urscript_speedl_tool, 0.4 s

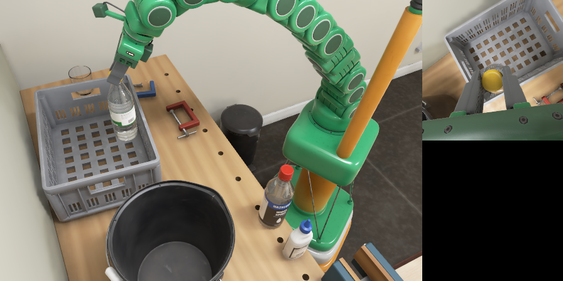R -203 545 690, -49 87 0, -2 -1 100, 30. Camera 950, 4 75 67, 100 -5 0

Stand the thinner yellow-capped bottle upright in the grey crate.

speedl(in_tool([-0.003, -0.012, 0.211, -0.01, 0.01, 0.03]), a=5)
rq_move(196)
